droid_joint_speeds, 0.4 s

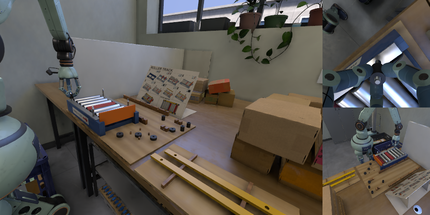R joints -46 27 117 -12 31 37, 277 310 865, -1 -1 -100, 94 33 -1, 14, tips 0 -14 146, 14 8 146, -13 8 146. Torso joints 263. Base. Camera 15 -581 1108, 71 62 -34, 67 -74 6

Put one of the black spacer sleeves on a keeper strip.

[0.01, 0.09, 0.00, -0.03, -0.09, 0.03, 1.00, 0.000, -0.017, 0.007, 0.024, 0.012, 0.014, -0.021, 0.012, 0.010, 0.000, 0.000, 0.000, 0.000]
